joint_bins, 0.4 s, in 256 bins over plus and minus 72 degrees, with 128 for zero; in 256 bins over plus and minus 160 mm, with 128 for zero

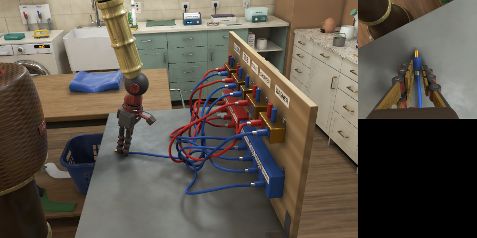R joints -7 39 52 78 19 27 -167, 450 96 25, -25 12 -96, 41 91 0, 16. Torso joints 477. Base. Camera 593 -995 664, 5 90 -44, 100 -8 -4

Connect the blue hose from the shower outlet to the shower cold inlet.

129 124 128 131 127 128 132 1 128 128 128 128
